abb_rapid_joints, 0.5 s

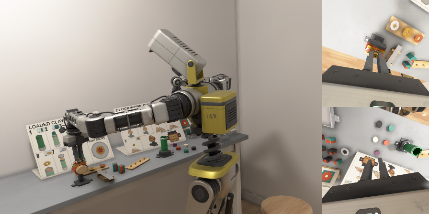R joints 84 81 -77 124 -86 96 35, 340 -331 194, 0 1 -100, -14 99 1, 19. L joints 81 48 -81 75 84 -90 -163, 527 315 130, 0 0 -100, -17 -98 0, 13. Torso joints 467. Base. Camera -629 1310 645, 54 -82 -20, -84 -54 -8
T_ROB_R: MoveAbsJ [84.4,80.9,-77.1,123.7,-86.4,96.3,35.1], vmax, fine, tool0;
T_ROB_R: g_MoveTo 18.6;
T_ROB_L: MoveAbsJ [80.8,47.8,-81.4,75.5,83.7,-90.3,-162.8], vmax, fine, tool0;
T_ROB_L: g_MoveTo 12.7;
Set_torso [467.2];
Set_base [0.0,0.0,0.0];

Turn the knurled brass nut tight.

T_ROB_L: MoveAbsJ [80.8,47.8,-81.4,75.6,83.6,-90.2,-162.8], vmax, fine, tool0;
T_ROB_L: g_MoveTo 26.2;
